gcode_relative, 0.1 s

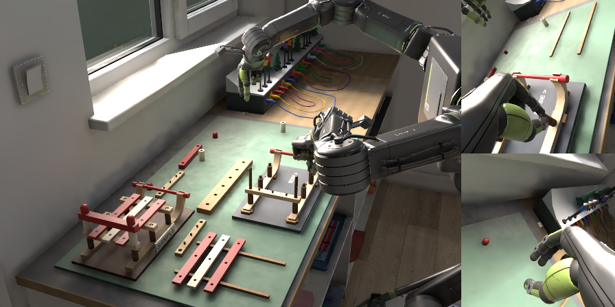R 583 -330 185, 0 0 -100, 27 -96 0, 28, tips 15 25 125, 24 68 126, 6 68 125, -10 40 66, -21 39 60. L 372 -53 82, 3 -8 -100, -50 86 -8, 0, tips 15 -39 124, 16 -56 126, 6 -45 63, -10 -43 56, -22 -42 51. Base. Camera 405 1185 763, 13 -88 -46, -99 -14 -2

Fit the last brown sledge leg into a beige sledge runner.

T1 G91 G1 X0.0 Y0.0 Z0.0 A0.0 B0.0 C0.0 S28.4
T2 G91 G1 X-0.3 Y0.3 Z-2.4
